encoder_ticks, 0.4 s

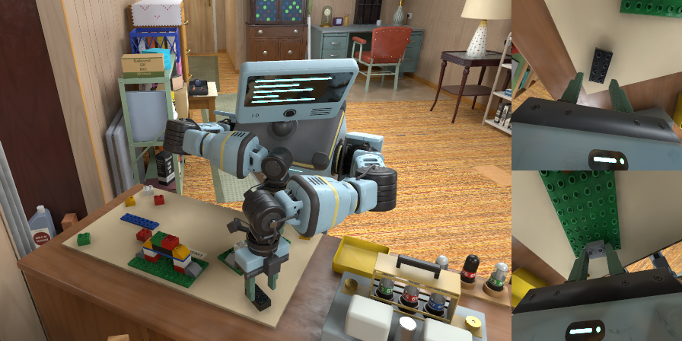R joints 151 0 -93 96 -70 86 114, 424 85 46, 0 -1 -100, -34 -94 1, 30. L joints 146 20 -99 61 106 -94 -79, 668 157 60, -1 -2 -100, -87 49 0, 48. Torso joints 184. Base. Camera 1234 415 682, -80 -39 -46, -44 90 0
3761,2049,992,3137,1254,3024,3348,30,3712,2274,918,2745,3254,981,1155,48,184,0,0,2048

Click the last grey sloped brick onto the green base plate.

3754,2047,985,3137,1246,3018,3347,0,3712,2274,918,2745,3254,981,1154,48,184,0,0,2048
